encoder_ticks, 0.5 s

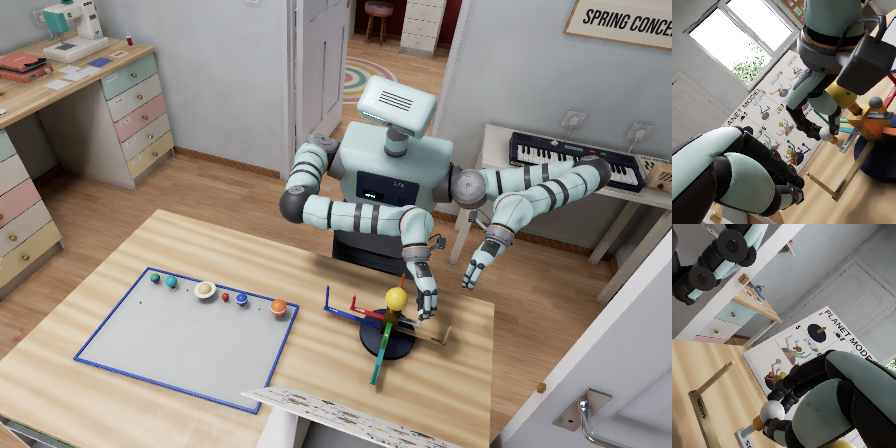R joints 112 21 -68 92 71 -95 104, 547 168 132, 31 11 -94, 87 38 33, 12, tips 11 28 103, 21 52 105, 6 53 106. L joints 65 119 -31 140 89 -45 66, 468 256 171, 33 -11 -94, -90 28 -34, 0, tips 13 -35 104, 20 -42 105, 5 -41 105. Torso joints 134. Base. Camera 1153 86 888, -72 -17 -67, -28 96 7
3324,2282,1270,3098,2853,966,3229,12,11,28,103,21,52,105,6,53,106,2789,3399,1691,3643,3064,1532,2795,0,13,-35,104,20,-42,105,5,-41,105,134,0,0,2048

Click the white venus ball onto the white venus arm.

3330,2284,1276,3098,2867,959,3226,0,14,40,100,19,46,103,5,45,102,2792,3404,1693,3647,3067,1532,2796,0,13,-38,103,19,-40,104,5,-39,104,134,0,0,2048
